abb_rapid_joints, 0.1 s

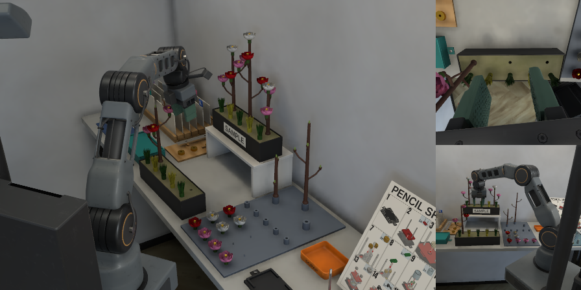R joints -10 29 74 -6 69 36, 603 74 1074, 16 -7 -98, -42 -91 0, 48. Torso joints 477. Camera -777 -683 1816, 79 37 -48, 41 -91 -3
MoveAbsJ [-9.7,29.1,73.6,-6.1,69.0,36.4], vmax, fine, tool0;
g_MoveTo 47.7;
Set_torso [477.2];

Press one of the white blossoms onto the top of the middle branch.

MoveAbsJ [-5.2,24.1,85.4,-5.8,61.9,32.7], vmax, fine, tool0;
